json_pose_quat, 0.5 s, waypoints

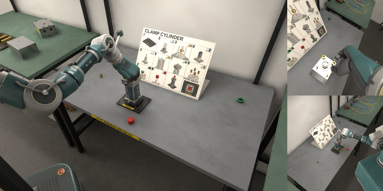R 655 -95 192, 12 35 -93, 62 -76 -21, 7, tips 14 31 124, 16 62 126, 7 45 63, -10 42 56, -22 41 51. Base. Camera 381 -810 771, 31 67 -67, 88 -46 -6
{"arm": {"position": [0.655, -0.095, 0.192], "rotation": [0.150, -0.930, -0.313, -0.116], "gripper": 0.007, "thumb": [0.014, 0.031, 0.124], "index": [0.016, 0.062, 0.126], "middle": [0.007, 0.045, 0.063], "ring": [-0.010, 0.042, 0.056], "little": [-0.022, 0.041, 0.051]}, "base": [0.000, 0.000, 0.000]}

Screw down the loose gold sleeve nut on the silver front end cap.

{"arm": {"position": [0.658, -0.095, 0.193], "rotation": [0.189, -0.678, -0.710, -0.033], "gripper": 0.009, "thumb": [0.014, 0.030, 0.124], "index": [0.015, 0.064, 0.126], "middle": [0.006, 0.043, 0.070], "ring": [-0.010, 0.040, 0.062], "little": [-0.021, 0.039, 0.057]}}
